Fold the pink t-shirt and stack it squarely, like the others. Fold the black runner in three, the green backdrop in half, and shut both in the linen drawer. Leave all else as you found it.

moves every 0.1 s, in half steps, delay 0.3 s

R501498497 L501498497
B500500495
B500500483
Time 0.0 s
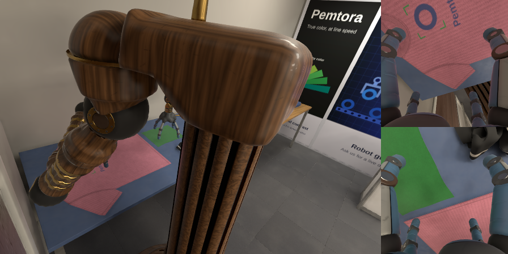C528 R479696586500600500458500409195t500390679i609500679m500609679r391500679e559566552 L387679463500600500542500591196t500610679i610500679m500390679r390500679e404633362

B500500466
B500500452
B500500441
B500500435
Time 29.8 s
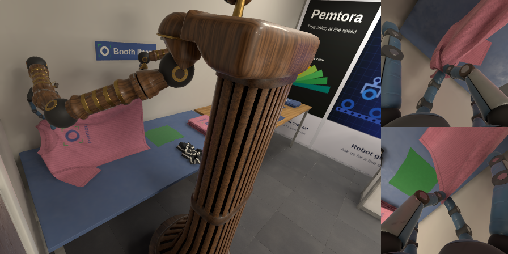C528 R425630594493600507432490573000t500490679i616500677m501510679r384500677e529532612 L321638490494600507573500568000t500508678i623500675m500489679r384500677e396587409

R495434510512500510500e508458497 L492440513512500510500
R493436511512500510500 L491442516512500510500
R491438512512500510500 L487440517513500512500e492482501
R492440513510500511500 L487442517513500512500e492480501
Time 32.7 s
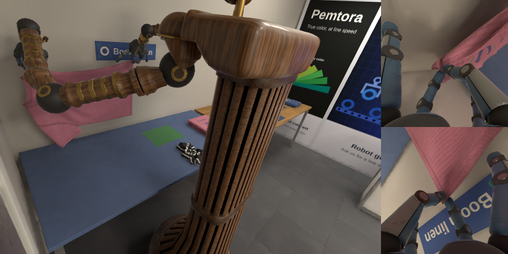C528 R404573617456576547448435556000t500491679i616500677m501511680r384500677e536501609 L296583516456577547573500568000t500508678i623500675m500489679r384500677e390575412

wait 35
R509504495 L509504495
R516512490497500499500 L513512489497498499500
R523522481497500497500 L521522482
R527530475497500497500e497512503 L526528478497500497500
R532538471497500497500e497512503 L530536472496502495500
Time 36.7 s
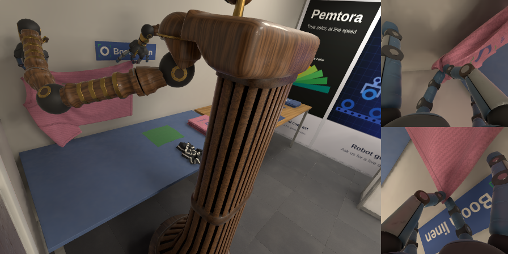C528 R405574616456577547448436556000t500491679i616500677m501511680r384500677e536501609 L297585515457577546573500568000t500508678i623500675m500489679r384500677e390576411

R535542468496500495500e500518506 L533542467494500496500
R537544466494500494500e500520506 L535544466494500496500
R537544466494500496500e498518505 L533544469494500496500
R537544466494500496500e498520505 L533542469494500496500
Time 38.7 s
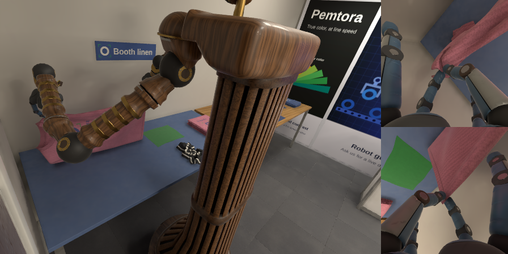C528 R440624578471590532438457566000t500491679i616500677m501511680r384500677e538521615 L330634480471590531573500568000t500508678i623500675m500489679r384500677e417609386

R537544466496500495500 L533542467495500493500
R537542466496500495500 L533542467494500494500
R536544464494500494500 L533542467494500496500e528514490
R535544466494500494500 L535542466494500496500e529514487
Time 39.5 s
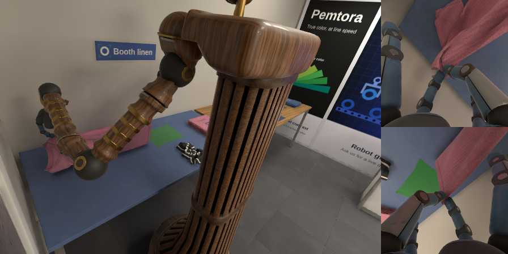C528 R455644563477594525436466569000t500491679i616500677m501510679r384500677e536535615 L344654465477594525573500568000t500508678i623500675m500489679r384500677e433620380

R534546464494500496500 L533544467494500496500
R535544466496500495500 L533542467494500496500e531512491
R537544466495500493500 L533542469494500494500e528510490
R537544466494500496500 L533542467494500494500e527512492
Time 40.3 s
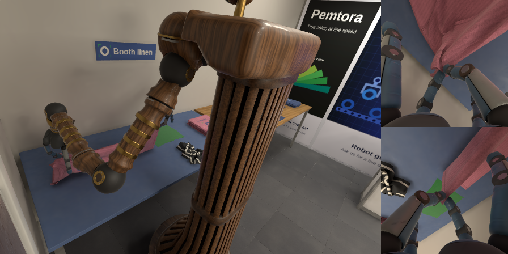C528 R468663549484597518434476571000t500491679i616500677m501510679r384500677e534550614 L357673452484597518573500568000t500508678i623500675m500489679r384500677e447627377

R535542466494500496500 L531540468494500496500
R527532473496500495500 L525530474496500495500
R521522482497500497500 L517516483497500497500e497488480
R516516486 L515514488e469454443
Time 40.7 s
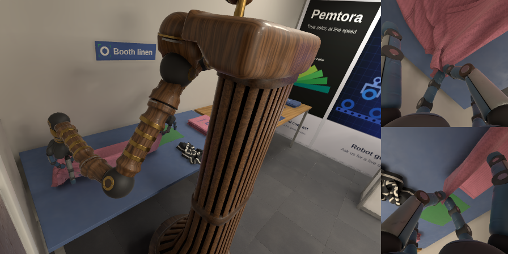C528 R475673541487598514433481572000t500490679i616500677m501510679r384500677e533558612 L364683445487598514573500568000t500508678i623500675m500489679r384500677e455630375

R516516486497500499500 L516514486497500497500e461440433
R517518483497498497500 L517516483e468450448
R524528479497498497500 L522524479499500496500e470448447
R532538471496500495500 L530532470496500495500e470440445
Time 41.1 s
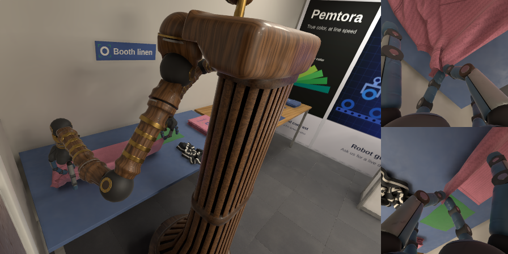C528 R479679537489599512433484572000t500490679i616500677m501510679r384500677e533564610 L367688441489599511573501568000t500508678i623500675m500489679r384500677e457627368

R537542466494500496500 L534534464496500495500e472440451
R538542463494500496500 L534534464496500495500e478448461
R538540463494500496500 L535532466496500495500e478452468
R538538463494500496500 L535532466496500495500e472448470
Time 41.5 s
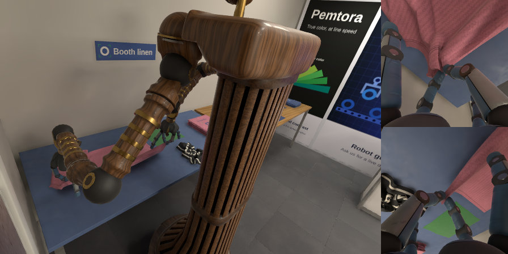C528 R484686531492599509432488572000t500490679i616500677m501510679r384500677e533570609 L372695436492599508573500568000t500508678i623500675m500489679r384500677e451615356

R538538463 L535532466496500495500e468444471
R540538462497500497500 L534530464496500495500e466442476
R539538461497500497500 L534528464e465442479
R541538460497500497500 L534526464499500496500e466444482
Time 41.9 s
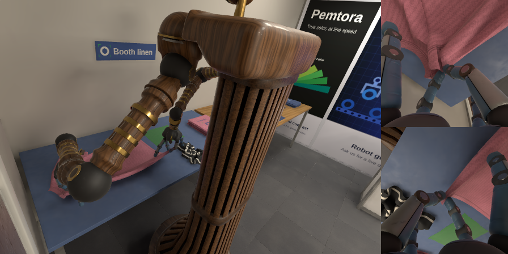C528 R492695523495600505432493573000t500490679i616500677m501510679r384500677e534579605 L379703428495600505573501568000t500508678i623500675m500489679r384500677e446604347

R541536460497500497500 L535526466499500496500e470452487
R540534462497500497500 L535524466497500497500e474460492
R536530464497500497500 L533522467497500497500e479466495
R533526469 L528518473499500496500e490480497
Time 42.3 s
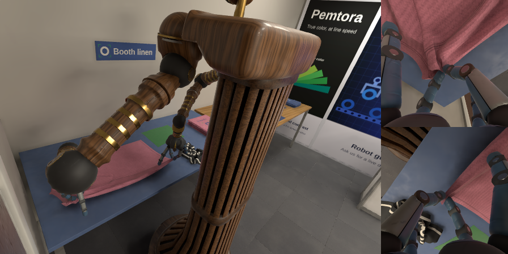C528 R501704514498600503432496573000t500490679i616500677m501510679r384500677e534588601 L386709420497600503573500568000t500508678i623500675m500489679r384500677e440591342

R524520477497500499500 L522512479499500496500
R517514483 L516508486
R510506492 L510504492
R506500498498500501500
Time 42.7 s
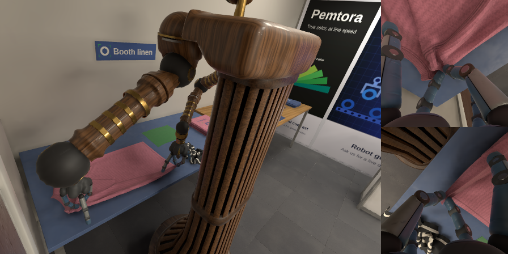C528 R508711506500600501432499573000t500490679i616500677m501510679r384500677e535597596 L393715413500600501573500569000t500508678i623500675m500489679r384500677e437584340

hold
hold
hold
hold
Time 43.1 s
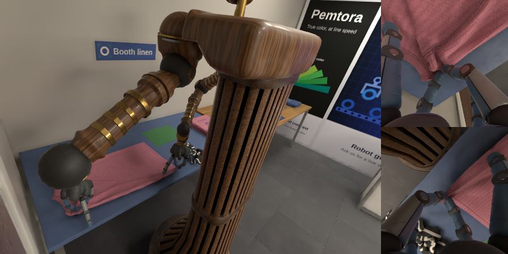C528 R509712505500600500432500573000t500490679i616500677m501510679r384500677e536598596 L394716412500600500573500569000t500508678i623500675m500489679r384500677e438584339

R502500499
R500500500
hold
hold
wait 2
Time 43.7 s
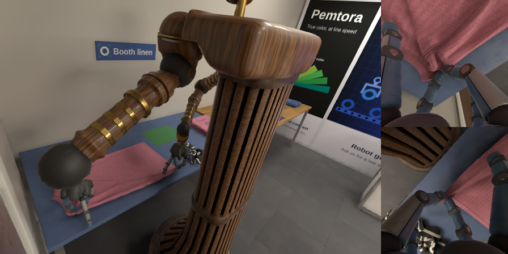C528 R509712505500600500432500573000t500490679i616500677m501510679r384500677e536598595 L394716412500600500573500569000t500508678i623500675m500489679r384500677e438584339

R499494503
R496488508
R492484513 L504500499
R487482517 L506502498
R480484522e490476512 L506502498e489494504
R477488525e488474513 L505502496e480486505
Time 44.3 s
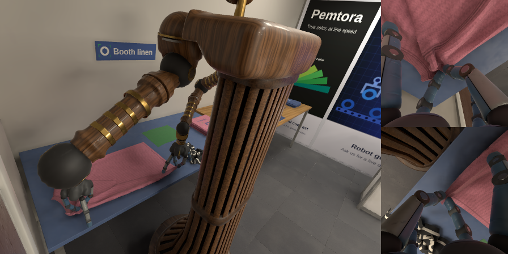C528 R508710506500600500432500573000t500490679i616500677m501510679r384500677e536597596 L394716412500600500573500569000t500508678i623500675m500489679r384500677e438584339

R476494528 Le479484506
R475502530 L503500497e481486507
R475506530 L503500497e487492507
R475510530 L503502497
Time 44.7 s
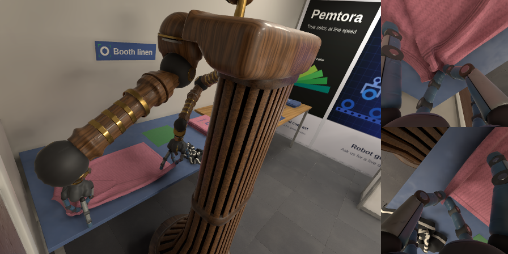C528 R503707511500600500432500573000t500490679i616500677m501510679r384500677e535592599 L395717411500600500573500569000t500508678i623500675m500489679r384500677e436583339

R476512528 L503502497
R479514525 L503502497
R481520519 L501502497
R485526518 L501502497
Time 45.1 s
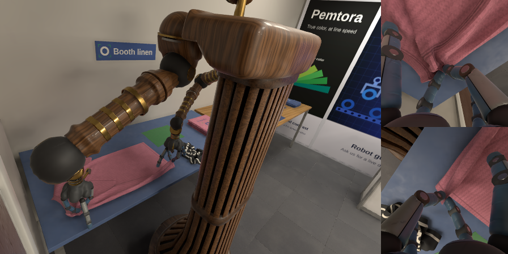C528 R497709517500600500432500573000t500490679i616500677m501510679r384500677e534589601 L395717411500600500573500569000t500508678i623500675m500489679r384500677e434581340

R488528515e491506493 L503502497
R491528512
R494522508
R498514505 L502500499
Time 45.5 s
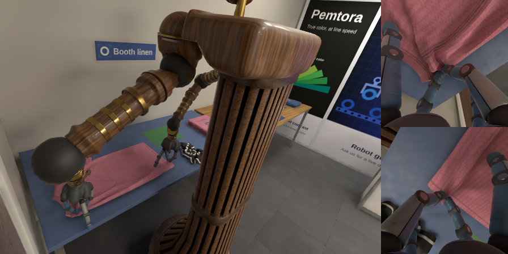C528 R492714522500600500432500573000t500490679i616500677m501510679r384500677e534589600 L394718410500600501573500569000t500508678i623500675m500489679r384500677e434581340

R499508504
hold
hold
hold
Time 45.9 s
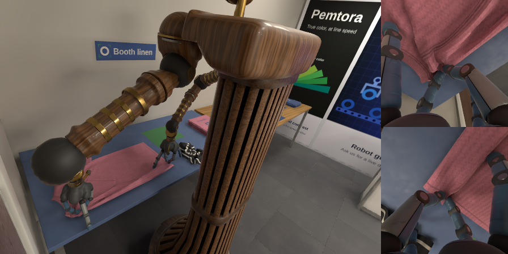C528 R491719523500600500432500573000t500490679i616500677m501510679r384500677e533591599 L395718410500600501573500569000t500508678i623500675m500489679r384500677e435581340

R501498502 L501498497i503500498
R499500503t500525480i504500498m499463469r496500498 L499498496t500477482m500536470r496500498
R498500505t500503492i516500491m499490488r484500491 L498498494t500499493i512500492m500510488r485500492
Rt500479500i517500490m499518498r480500488 L498498494t500521501i521500485m500484499r477500487
R498498505t500476501i524500484m499526501r476500484 L499498496t500526501m500476501r479500487
R498498505t500474503i517500487m499530504 L497498497t500525503m500472505r484500488
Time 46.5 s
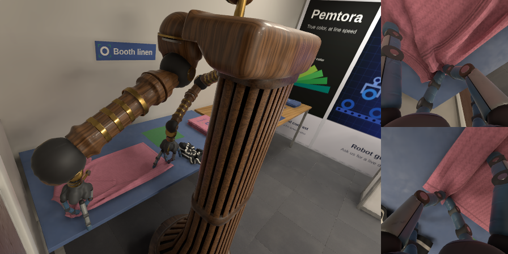C528 R490719524500600500432500573000t500490679i616500677m501510679r384500677e534591599 L394718410500600501573500569000t500508678i622500676m500489679r384500676e434581340

R499500504t500490501i512500490m500516503r490500491 L497498497t500511501i506500495m500485503
R499500504t500498500m500505501r496500496 L499498496t500502501i505500496m500495501
R499500504t500502500m500499500 L499498496t500499500i507500494m500501500r496500496
R498498505 L499498496t500494498i505500496m500509497r498500498
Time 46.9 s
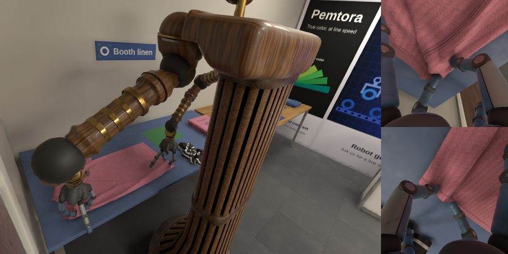C528 R489719525500600500432500573045t500466679i641500662m500531678r358500661e533590599 L393718409500600500573500569044t500533678i638500664m500470678r360500663e434581340

R498498505t500501500 L499498496t500490496i498500501m500516494r502500502
L498498494t500491496i492500507r506500505
R499500503 L498498494t500504502i503500497m500493503r495500496
R498500505 L499498496r495500495
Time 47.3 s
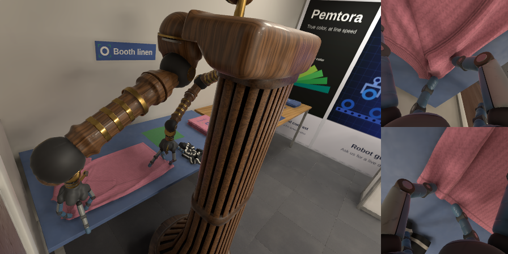C528 R488719526500600500432500573052t500464679i646500657m500536679r354500658e533590600 L392718408500600500573500569048t500534678i644500659m500467678r358500661e434581340

R498498505 L497498497r495500496
R499498504 L497496497t500503501r495500496
hold
L502498499
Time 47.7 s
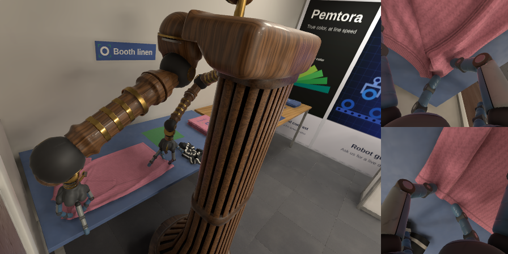C528 R488719527500600500432500573051t500465679i646500657m500535679r354500657e533590600 L391719407500600500573500569042t500532678i643500660m500470677r359500662e434580339

hold
hold
hold
R502484499t500501500e491488503 L503484501t500497499m500505498
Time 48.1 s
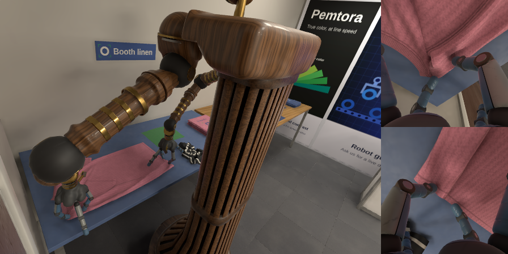C528 R487719527500600500432500573051t500465679i646500657m500535679r354500657e533589600 L391718406500600500573500569050t500535679i646500657m500466679r355500658e434580339

R500468500t500508497i498500502m500488496r503500502e490478508 L503468501t500488495i495500505m500517493r504500503
R501452502t500502500i500500501m500498500r499500500e494470513 L504452501t500481491i493500506m500527486r507500506
R503442501t500506498i499500501m500492497r501500501e497466516 L506442504500502500500t500482491i492500506m500526486r508500506e490460491
R499446504t500515493i494500505m500480490r504500503e497468514 L503442509498510501500t500509505i503500497m500487506r496500497
R493456509t500503499i499500501m500496499r501500501e493470511 L500446519500520500500t500515508
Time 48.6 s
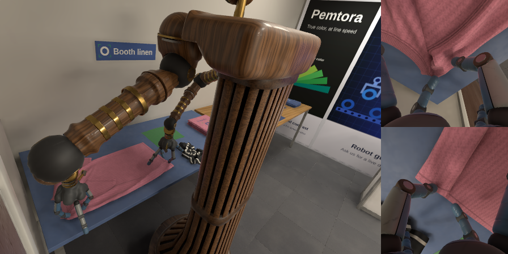C528 R487715527500600500432500573047t500467678i646500657m500533678r355500658e533587601 L391715406500600500573500569040t500531677i646500658m500471677r355500659e434578338

R485462516t500493503i502500498m500508504r498500498 L493452532499526498500i512500490
R481470518 L487462534499522498500
R491486510t500494503 Li505500496
L501494502500502500500i501500499
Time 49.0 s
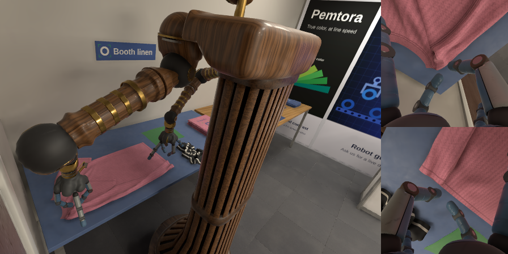C528 R486704528499600500432500573019t500479674i642500661m500518672r358500660e533580605 L391703409499600500578500563032t500528677i640500663m500477675r355500659e432569336

hold
L504498499
R499500504 L504502511500502500500
R493502509 L505506526500508500500
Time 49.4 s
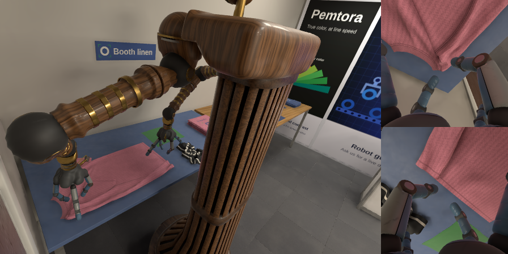C528 R483700531500600500432500573044t500468679i646500657m500532678r354500657e532577606 L389699413500600500584500555045t500532679i646500657m500468679r355500658e427565339

R486502515 L505512543500514500500
R481502519 L506518557500518500500
R475502524 L505522573500522500500
R472504527e487490498 L499520581501526502500e447524566
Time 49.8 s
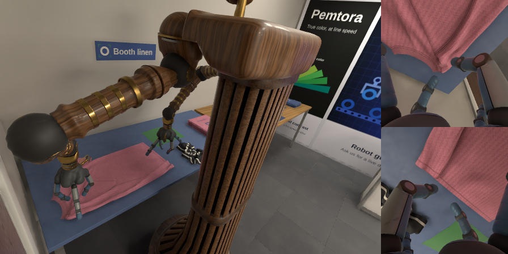C528 R482700531500600500432500573045t500468679i646500657m500532679r354500657e532576606 L389699416500600500585500552045t500532679i646500658m500468679r355500658e426567340

R468504530e484488497 L489516581501528502500
R468502530e489492498 L480508575501530502500
R468502530e490494497 L471502572500530500500
R467502531e488494496 L462498571500528500500
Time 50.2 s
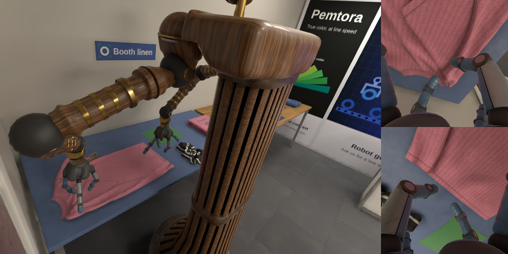C528 R477701537500600500432500573045t500468679i646500657m500532679r354500657e531575606 L389704431500600500593500538045t500532679i646500658m500468679r355500658e417572351

R467502531e488494496 L456496573501528502500
R467502531e487496494 L454496574501530502500
R465502532e487496494 L452496573500530500500
R465500532 L449498571500528500500
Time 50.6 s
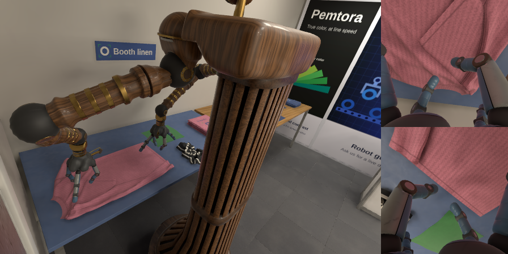C528 R469702543500600500432500573045t500468679i646500657m500532679r354500657e529573605 L382706447500600500599500516045t500532679i646500658m500468679r355500658e405573366

R465500534 L445498571503528501500
R465500534 L445496566503530501500
R467500531e484498491 L445496565501528502500e476504581
R467498531e482496492 L444496563501526502500e478504582
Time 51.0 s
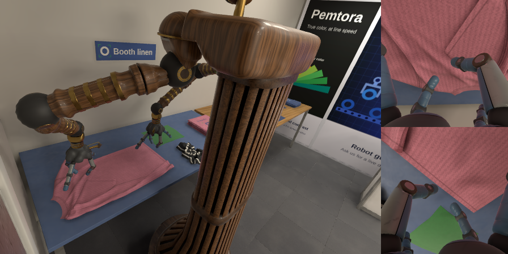C528 R460703550500600500432500573045t500468679i646500657m500532679r354500657e526572605 L371706463501600499600499493045t500532679i646500658m500468679r355500658e397573383

R463498534e484500491 L441494561501526502500e484508580
R466498536e486504490 L441492560501528502500e490512578
R466498536e485504488 L439490560501528502500e494514583
R465498534e483506487 L437490556501526502500e497516586
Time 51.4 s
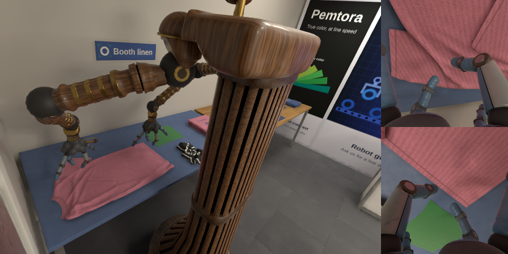C528 R452703558500600500432500573045t500468679i646500657m500532679r354500657e524571603 L358706478501600500596499472045t500532679i646500658m500468679r355500658e392574399

R468498530 L442490551501524502500e500516583
R472498529 L448492544501522502500e504516577
R478498523 L459492534501516502500e507514566
R486498515 L472492523499512503500
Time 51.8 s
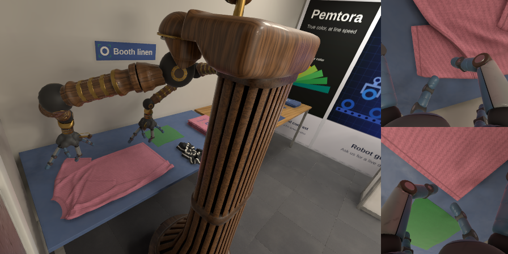C528 R444703565500600500432500573045t500468679i646500657m500532679r354500657e521571602 L344704491501600500588499452045t500532679i646500658m500468679r355500658e390576416

R494498508 L485492512
L497496503501502502500
hold
R502498499 L504498499501500502500
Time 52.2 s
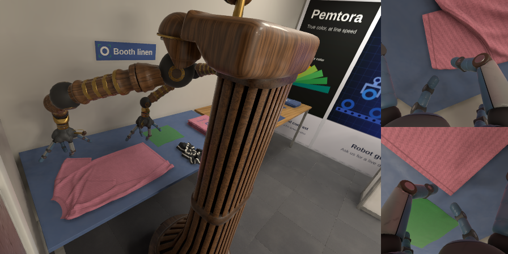C528 R438703571500600500432500573045t500468679i646500657m500532679r354500657e519572600 L333703499501600500580499440045t500532679i646500658m500468679r355500658e391578430

hold
R503502501 L503500501
R504508501 L503506503
R504516501500498500500 L504514505
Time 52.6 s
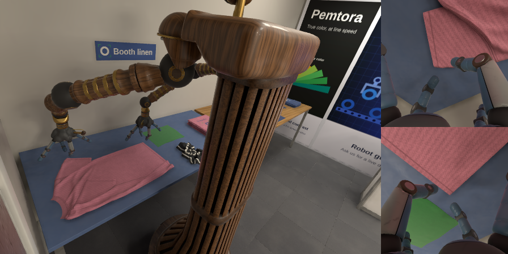C528 R438703571500600500432500573045t500468679i646500657m500532679r354500657e519572600 L333703499500600500580500440045t500532679i646500658m500468679r355500658e391578429

R504522499500496500500 L504522505
R504530499500496500500 L504528505
R504534499500496500500 L503530503
R502536499501496502500e488524479 L505534502
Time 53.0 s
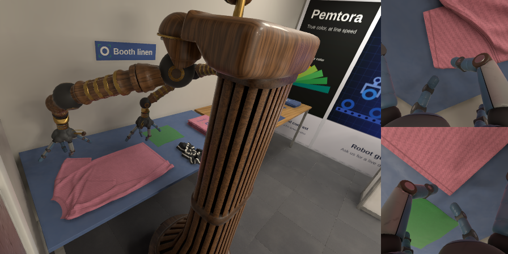C528 R438705571500600500431500573045t500468679i646500657m500532679r354500657e519574599 L333705500500600500580500440045t500532679i646500658m500468679r355500658e391580431

R502536499501496502500 L503534503
R502532499 L504532501
R504528499 L504528499
R504522501 L506520498
